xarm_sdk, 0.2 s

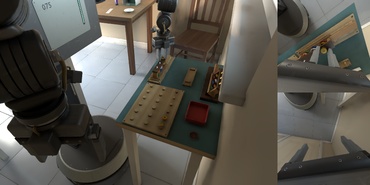R 480 -370 272, 0 0 -100, 88 47 0, 110. L 375 365 71, 1 0 -100, 67 74 0, 27. Camera 696 -455 588, -39 64 -66, 88 48 -5
right.set_servo_cartesian([480.3, -369.7, 272.2, -180.0, -0.1, 117.8])
right.set_gripper_position(850)
left.set_servo_cartesian([375.3, 365.0, 71.5, 179.8, 0.2, 138.1])
left.set_gripper_position(208)

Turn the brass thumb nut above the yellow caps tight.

right.set_servo_cartesian([480.2, -369.6, 272.4, -180.0, -0.1, 117.8])
left.set_servo_cartesian([375.6, 365.1, 71.3, 180.1, -0.2, 170.6])
